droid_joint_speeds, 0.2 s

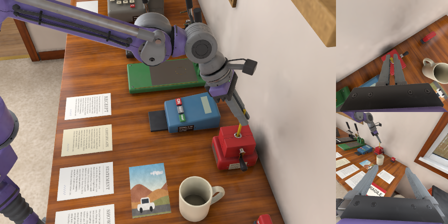R joints 11 12 105 74 82 76, 513 -55 333, 28 91 -32, 96 -25 14, 80. L joints 38 27 107 19 54 153, 535 562 173, 52 16 -84, 30 -95 0, 8. Torso joints 286. Camera 690 49 783, -40 52 -76, 80 60 -1

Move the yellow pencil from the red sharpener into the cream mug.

[0.00, 0.00, 0.00, 0.00, 0.00, 0.00, 0.00, 0.01, -0.05, -0.13, 0.00, 0.00, -0.01, 1.00, 0.000]
